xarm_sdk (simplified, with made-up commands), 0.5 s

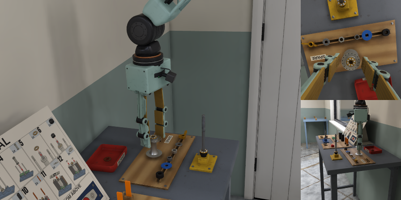R 925 -94 80, 0 0 -100, 30 96 0, 64. Camera 548 861 612, 34 -86 -37, -94 -35 -6
arm.set_servo_cartesian([925.3, -93.7, 79.9, -180.0, -0.1, 162.8])
arm.set_gripper_position(307)

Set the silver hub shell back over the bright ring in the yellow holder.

arm.set_servo_cartesian([925.5, -93.7, 80.2, -180.0, 0.0, 162.8])
arm.set_gripper_position(186)
